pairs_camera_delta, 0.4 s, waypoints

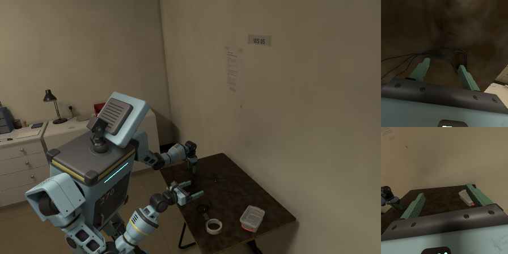R 22 315 1250, 82 -20 54, 57 29 -77, 100. L 11 338 1935, 5 92 38, -45 -32 83, 70. Camera 1084, -7 -92 -39

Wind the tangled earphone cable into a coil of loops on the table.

R: position x=+0 y=+0 z=+0 | L: position x=+0 y=+6 z=+3
